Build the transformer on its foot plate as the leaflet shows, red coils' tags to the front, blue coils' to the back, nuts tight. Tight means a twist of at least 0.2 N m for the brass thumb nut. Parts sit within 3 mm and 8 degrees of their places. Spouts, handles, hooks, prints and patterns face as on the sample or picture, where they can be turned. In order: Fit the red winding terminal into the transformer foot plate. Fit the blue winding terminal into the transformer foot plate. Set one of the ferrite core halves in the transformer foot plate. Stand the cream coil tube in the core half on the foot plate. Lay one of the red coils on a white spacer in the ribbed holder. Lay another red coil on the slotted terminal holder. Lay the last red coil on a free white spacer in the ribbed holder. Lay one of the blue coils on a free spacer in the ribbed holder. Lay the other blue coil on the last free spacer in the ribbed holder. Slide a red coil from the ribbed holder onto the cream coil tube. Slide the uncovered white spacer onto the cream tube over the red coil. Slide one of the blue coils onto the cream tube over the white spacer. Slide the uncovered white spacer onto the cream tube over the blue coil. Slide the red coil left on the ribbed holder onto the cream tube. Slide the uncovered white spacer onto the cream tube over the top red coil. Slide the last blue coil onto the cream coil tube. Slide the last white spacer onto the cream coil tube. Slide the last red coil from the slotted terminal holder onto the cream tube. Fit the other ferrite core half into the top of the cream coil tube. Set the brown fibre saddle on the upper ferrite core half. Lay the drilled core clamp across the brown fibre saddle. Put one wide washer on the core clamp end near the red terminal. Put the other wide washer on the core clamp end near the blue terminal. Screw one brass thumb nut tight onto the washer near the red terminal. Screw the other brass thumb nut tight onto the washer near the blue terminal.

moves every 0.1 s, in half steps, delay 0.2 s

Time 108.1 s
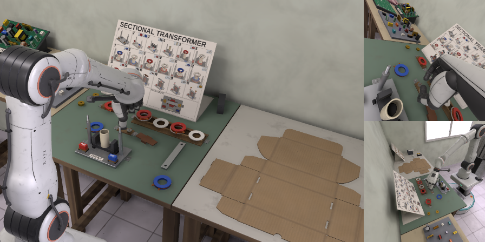C536 R453712540499599510477489597007t525546655i525587657m509562605r486557594l470556584e428600422

R458502499500464504500
R458504499499464504500
R458504499499464502500
R460504499499468502500
R465508497499470502500
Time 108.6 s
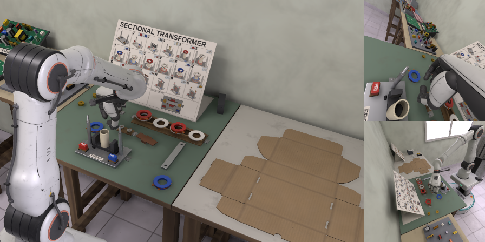C536 R441713540495599509446490583007t525546655i525587657m509562605r486557594l470556584e431601428

R473514498499478502500
R486520499499488502500
R494520498
R499516497
R501508498
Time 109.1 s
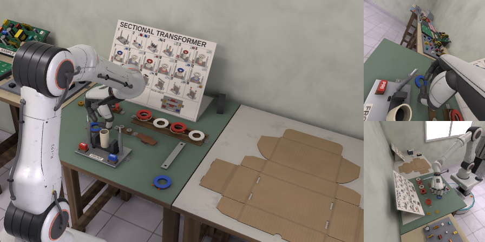C536 R435717540494600508432490573007t525546655i525587657m509562605r486557594l470556584e432603433

hold
hold
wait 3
R503512499502496501500
R503524499502494501500
R503526499
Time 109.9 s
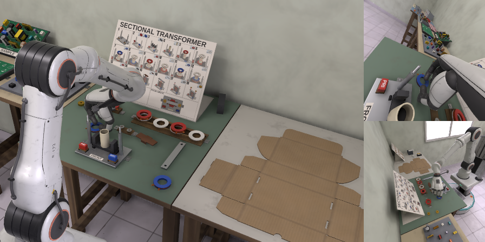C536 R435719540493599508432490573007t525546655i525587657m509562605r486557594l470556584e433603435

R501516498
R501508498
hold
hold
Rt500502501i500497500
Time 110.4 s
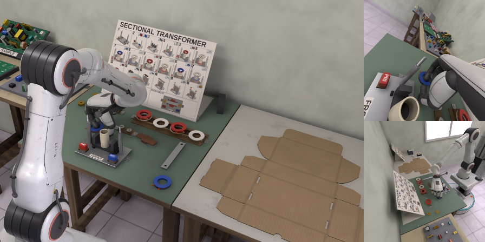C536 R435723540493599508431489571007t525547654i525587657m509562605r486557594l470556584e434604437

Rt499505501i500495500
Rt500505501
Ri501495500
Rt500502500i501495500
Ri500499500
Rt500501499i500497498r500500499
Rt501507496i501491495m500500496r500501496l500500497
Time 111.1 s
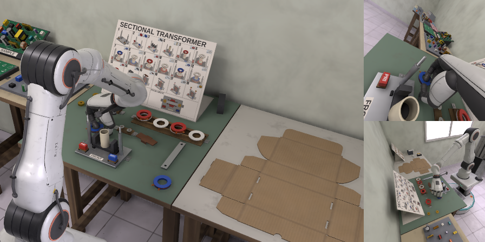C536 R436723540493599508431489571000t524552654i526581657m509562605r486557594l470556584e434604437

Rt502513493i503485491m500499495r500500496l500500496
Rt502515493i503484491r500500496l501500496
Rt502517492i503483491m500500495r499500496l501501496
Rm500500495r499500496
Rr500501496l501501497
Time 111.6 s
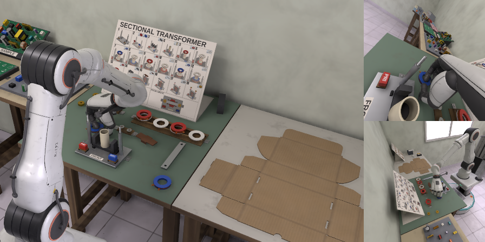C536 R435724540493599508431489571000t524552654i526580656m509561600r486557589l470556580e434604437

Rt503517492m500500496r500501496l500501497
R501500498m500500496r500501496l500501497
R501486498
R503470499500502500500m500501496r500501497l500501497
R513448501500512500500
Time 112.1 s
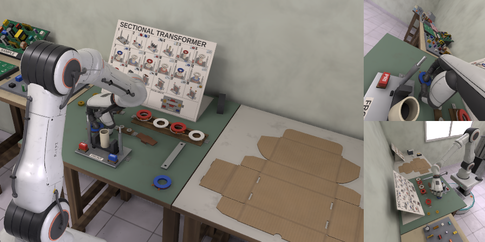C536 R435723540493599508431489571000t524552654i526580657m510562593r486558583l470558575e434604437

R523438501500522500500
R533450502500528500500m500502498r499502499l500501499
R538472502500534500500
R540486503500536500500
R542492503500536500500r500502499
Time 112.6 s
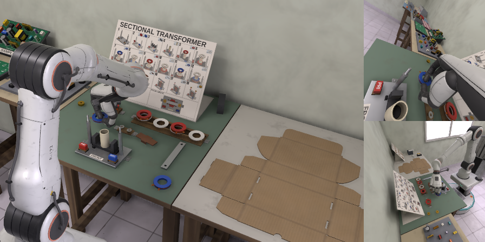C536 R441711541494599509445489582000t524552654i526580657m510564589r486559580l469559573e431601428

R541498505501536498500
R539500504501538498500
R540500503501538498500
R540500503501536498500
R539500504501536498500
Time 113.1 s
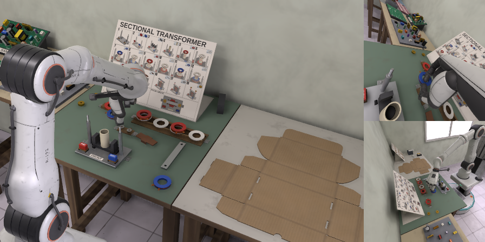C536 R453710542497599510477489597000t524552654i526580657m510564589r486561579l469560572e429600423

R539500504501536496500
R541500505500538496500
R540500503499536497500
R535500503501532498500
R531500503501528498500
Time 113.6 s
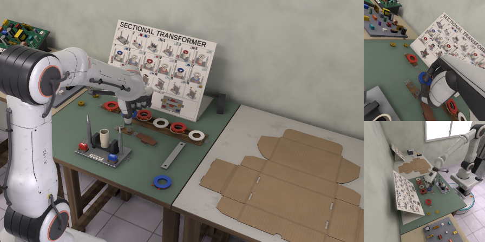C536 R464710544501599511512489599000t524552654i526580657m510564589r486561579l469560572e428600422

R526500504499524497500
R525500503500522496500
R523500502501522496500
R523500501501522498500
R527500502499522497500
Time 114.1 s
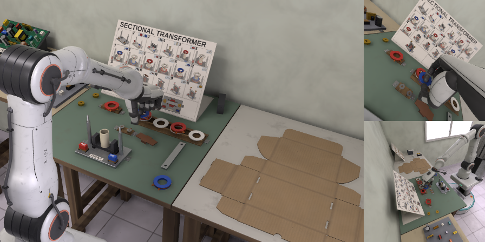C536 R472710545504599510536489593000t524552654i526580657m510564589r486561579l469560572e428600423

R529498503499524497500
R529498503499524497500
R531500503499528497500
R536500506501532498500
R533506504501530498500
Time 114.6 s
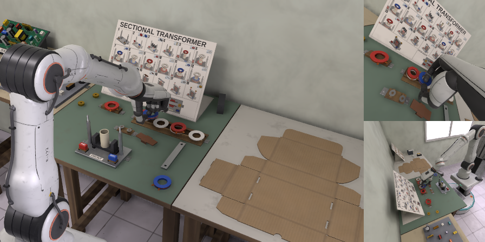C536 R480711546506599509556489582000t524552654i526580657m510564589r486561579l469560572e429601426

R525518501499522497500
R513522499499512497500
R504520500
R500510500
R499504497
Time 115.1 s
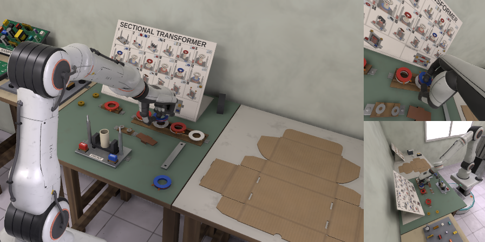C536 R486715547508599508571489569000t524552654i526580657m510564589r486561579l469560572e431602432

hold
hold
hold
R501502498
R501506498
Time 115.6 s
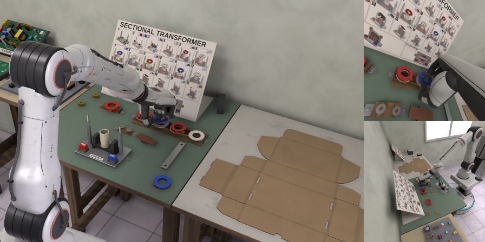C536 R486716547508599508571489569000t524552654i526580657m510564589r486561579l469560572e431602432

R501508498
R501508498
R501510498
R501508498
R501504498
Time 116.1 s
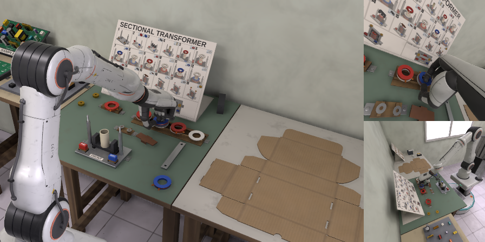C536 R486718547508599508571489569000t524552654i526580657m510564589r486561579l469560572e431603434

hold
hold
Rt502513494i502488493
Rt501504498i501496498
Rt500499500i500501500
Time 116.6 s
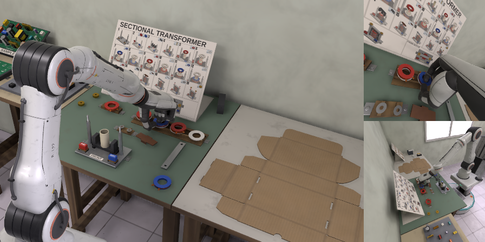C536 R486719547508599508571489569000t524552654i526580657m510564589r486561579l469560572e431603434

Rt500498500
Rt500497500i500502500
Rt500497500i500503500
Rt500497500i499504500
Rt500499500i499504500m500499504r500499502l500499502
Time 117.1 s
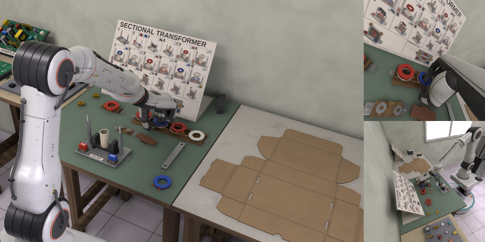C536 R486719547508599508571489569003t524549654i526582657m510564589r486561579l469560572e431603434

Rm500499508r500500505l501497507
Ri500501500m499499508r500499507l500498505
R498496499m499500509r500495507l501498507
R498486499r500496506l500500504
R499478497m500500503r500498505l501500502
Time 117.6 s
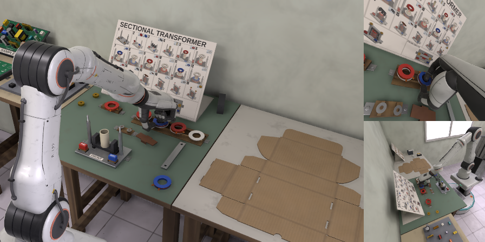C536 R486719547508599508571489569006t524548654i525586657m509563598r486559587l469557578e431603434

R501476498m500500503r500501504l501500502
R501480498m500500503r500500503
R501486498r500500502l500500502
R501492498m500500502l500499502
R501494498m500499502r500500501
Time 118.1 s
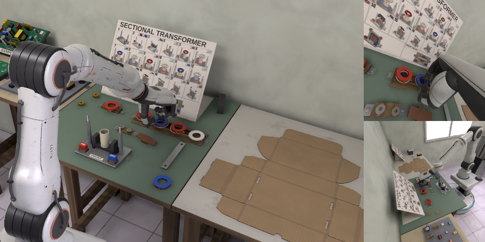C536 R486714547508599508571489569006t524548654i525586657m509563603r486557593l470557583e430602431

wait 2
Rm500500501
R499496497
R500484494
R499470485500506500500t501498500i500501499
R502476462500518500500
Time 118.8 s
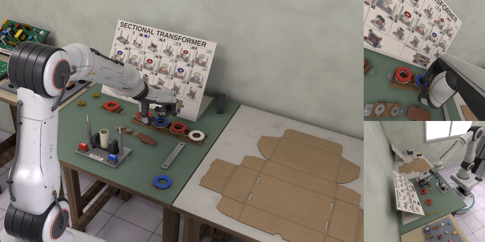C536 R486713546508599508571489569005t524548654i525586657m509562605r486557594l469556584e430602430

R501494438500530500500
R503504426500534500500
R503504422500536500500
R503504422497538501500
R503504420497538501500
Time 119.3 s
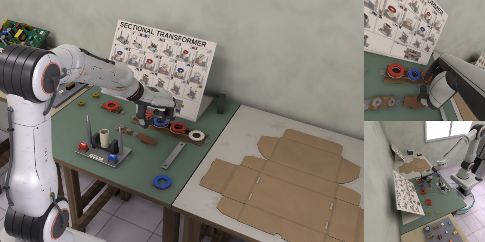C536 R487710533510599507585488552007t525546654i525587656m509562606r486557594l469556584e426599420

R503504422497536501500
R503506422497536501500
R503506422497538501500
R504504422497538501500
R504504422496538500500
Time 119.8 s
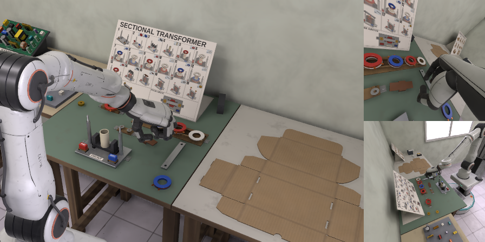C536 R487711511510599504598489519008t525546654i525587656m509562606r486557594l469556584e423599412

R504506422496538499500
R503506422498538499500
R503506422497536501500
R504506429497534501500
R503510437497532501500
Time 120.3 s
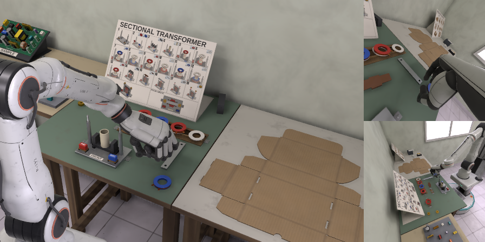C536 R488712490511599501598490484008t525546654i525587656m509562606r486557594l469556584e421599405

R503518460497520501500
R502526479496510500500
R501522492
R501514498
R500506500500500500500
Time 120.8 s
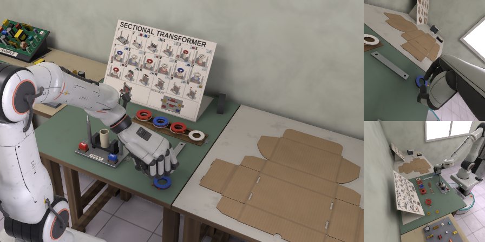C536 R488717478510599497593490465008t525546654i525587656m509562606r486557594l469556584e421599406

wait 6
R500500500
hold
hold
hold
R500508500500502500500
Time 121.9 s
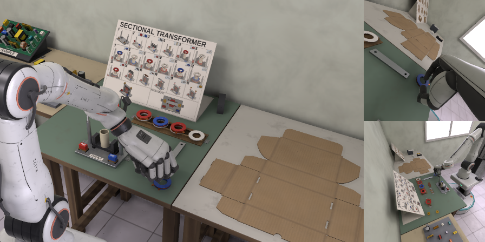C536 R488718478510599497593490465008t525546654i525587656m509562606r486557594l469556584e422599407

R501516498499506497500
R501520498
R500520500500502500500
R500516500
R500512500
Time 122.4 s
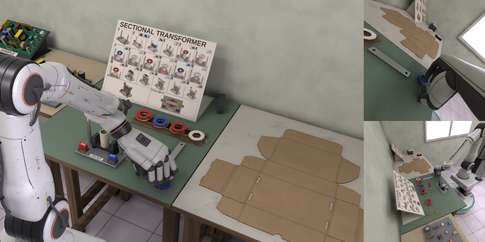C536 R488722478511599496592489462008t525546654i525587656m509562606r486557594l469556584e423599411

hold
R501504498t500500501
Rt500500502
hold
Rt500502502i500498501
Rt500504501i500496500
Ri500495500
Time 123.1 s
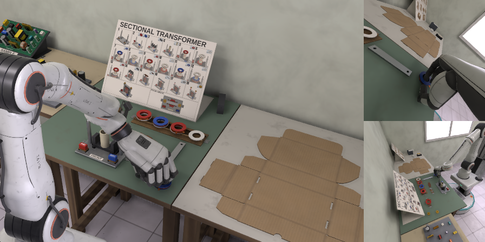C536 R488723478510599497592489462006t524547654i525587656m509562606r486557594l469556584e423599412

Ri501495500
Rt500502501i501495500
Ri501495500
Rt500498501i499500500
Rt501504498i501494497m500500498r500501498l501500499
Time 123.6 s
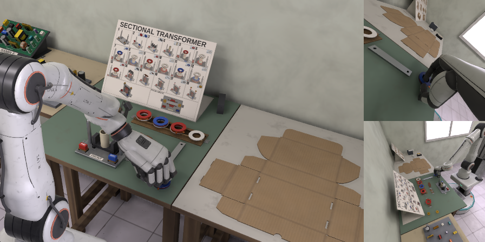C536 R488723478510599497592489462000t524551654i526581657m509562605r486557594l469556584e423599412

Rt501510495i502488493m500499495r500500496l501501496
Rt502516492i503484490r500500496
Ri503485491m500500495r500500496l501501496
Rt502517492i503484491m500500495r500500496l501501497
Rr500500496l501501497
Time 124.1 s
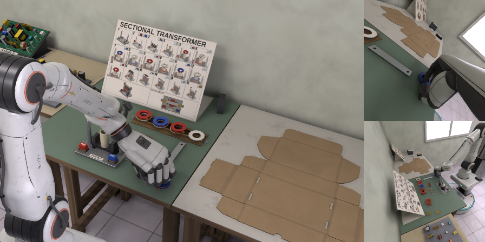C536 R488724478510599497592489462000t524551653i526580656m509561600r486557589l470557580e423599412

Rm500500496r499501496l500501497
Rm500500496r499501496l500500497
Rm500500496r500501496l500501497
R501502498m500500496r500501496l500501497
R501488498
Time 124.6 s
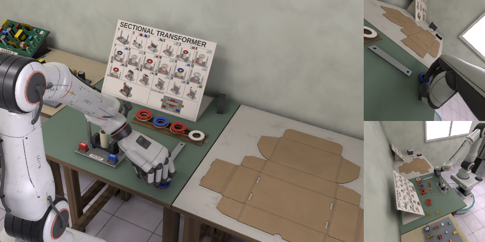C536 R488724479510599497592489462000t524552654i526580656m509561593r486558583l470558575e423599412

R504472500500496500500t503517492m500502498r499502498l500501498
R517460511500486500500t504513494i503488493m500502498r499502498
R530456522500476500500t504508496i502491495m500502498
R538470530500470500500t503510495i502490494r500502499
R543486534501464498500t503512494i501488493
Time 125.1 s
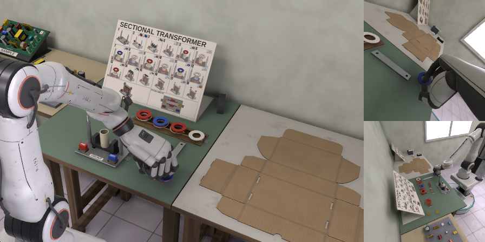C536 R492716481510599497595489472000t523552654i527579657m509563589r486560580l469560572e421599407

R545496534501462498500t503514493i502486492
R545496534501464498500t503516492i503485491
R545496534503464499500i503484491
R545496534503462499500
R545494533503462499500
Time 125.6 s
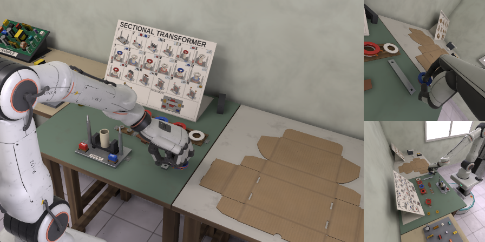C536 R504714491510599500599490506000t524552654i526579657m509564589r486561579l469560572e422599408

R545494534503462499500
R545496534503464499500
R543496534503464499500
R536496529503466499500
R531494525503470499500
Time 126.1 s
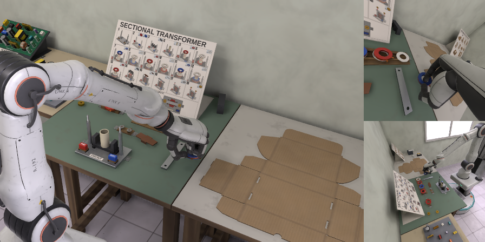C536 R516714500509600503591491540000t524552654i526579657m509564589r486561579l469560572e426599413

R526494521503476499500
R519494516503480499500
R513498511503482499500
R509498510503484499500
R510498508503484499500
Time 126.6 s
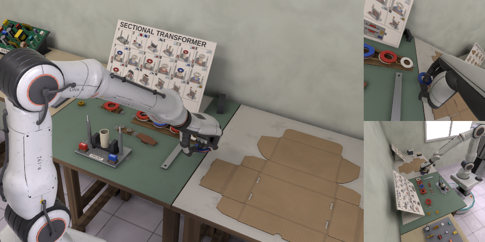C536 R523713506508599506579490560000t524552654i526579657m509564589r486561579l469560572e430599417

R509498510502484501500
R507498509502484501500
R505498510502482501500
R505496510501482498500
R506496511500482500500
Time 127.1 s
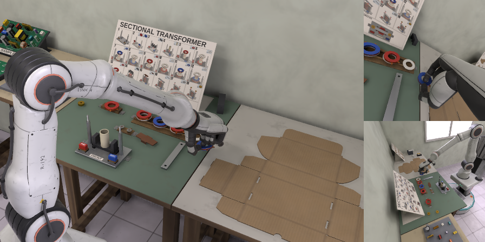C536 R525713509507599508569490572000t524552654i526579657m509564589r486561579l469560572e434600419

R506496513502478501500
R507498516502472501500
R506496517502466501500
R505496519502464501500
R506496517503464499500
